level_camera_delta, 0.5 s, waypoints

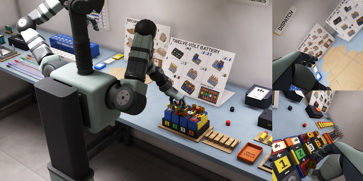R 145 959 1481, 1 100 0, 92 -1 -40, 26, tips 12 20 105, 20 58 106, 5 59 105, -9 34 54. L -280 687 1844, 0 100 0, -63 0 -78, 81, tips 13 10 103, 18 -89 104, 3 -89 105, -11 -90 102. Base. Camera 1087, -3 50 87, 100 6 0

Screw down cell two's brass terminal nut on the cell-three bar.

R500500500501384500501t500500500i500500500m500500500r500500501 L501500500 B500500500
